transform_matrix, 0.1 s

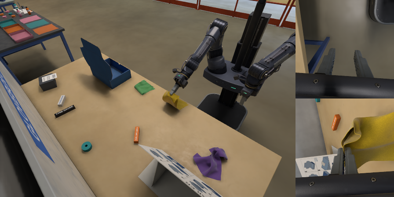R 718 -187 944, 85 -8 -51, -51 6 -86, 2. L 492 184 911, 0 0 -100, -99 11 0, 36. Base. Camera 1386 231 1675, -52 -49 -70, -64 76 -6
right matrix: -0.101 -0.511 0.854 0.718 -0.995 0.058 -0.084 -0.187 -0.006 -0.858 -0.514 0.944; gripper: 0.002
left matrix: -0.109 -0.994 0.001 0.492 -0.994 0.109 -0.001 0.184 0.001 -0.001 -1.000 0.911; gripper: 0.036
base: 0.000 0.000 0.000

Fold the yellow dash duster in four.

right matrix: -0.102 -0.503 0.858 0.730 -0.995 0.053 -0.087 -0.189 -0.002 -0.863 -0.505 0.935; gripper: 0.000
left matrix: -0.109 -0.994 0.002 0.492 -0.994 0.109 -0.002 0.184 0.002 -0.002 -1.000 0.911
